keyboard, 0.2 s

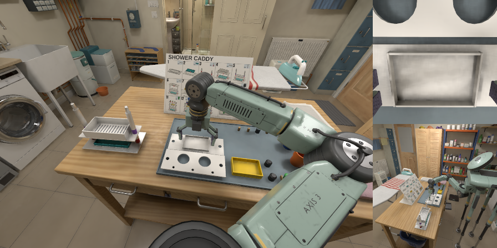R 42 456 398, 0 100 0, -99 0 15, 120. Base. Head 8 42. Camera 492, 0 68 74, 100 0 0

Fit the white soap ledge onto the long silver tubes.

> a1 f8
